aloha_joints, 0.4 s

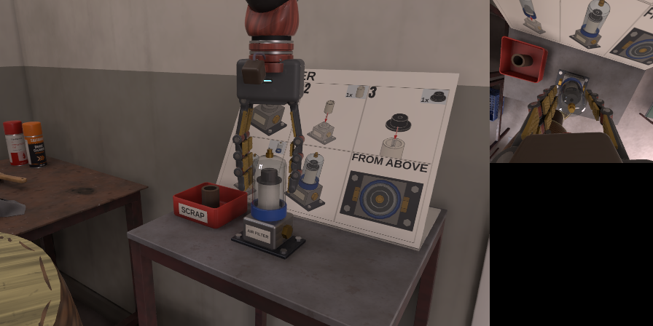R joints -14 5 35 101 0 39 -24, 505 121 113, 0 0 -100, 62 -78 0, 62. Torso joints 249. Camera 154 -320 305, 54 79 -29, 82 -57 0
[-0.246, 0.085, 0.609, 1.770, 0.003, 0.675, -0.426, 0.47, 0.249]

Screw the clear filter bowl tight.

[-0.244, 0.080, 0.611, 1.774, 0.007, 0.668, -1.313, 0.47, 0.249]
